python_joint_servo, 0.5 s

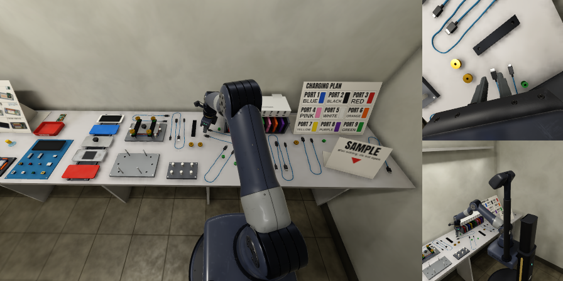R joints -14 63 58 10 53 -61, 641 183 847, 7 16 -98, 94 -34 1, 24. Torso joints 523. Base. Head 0 52. Camera 17 154 1541, 61 0 -79, 0 -100 0
arm.servo_j([-0.252, 1.106, 1.012, 0.177, 0.926, -1.073])
arm.gripper.move(0.024)
torso.move(0.523)
base.move(0.000, 0.000, 0.000)
head.move(0.000, 0.909)

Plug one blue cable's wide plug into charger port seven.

arm.servo_j([-0.240, 1.167, 1.015, 0.188, 0.868, -1.108])
head.move(-0.003, 0.906)
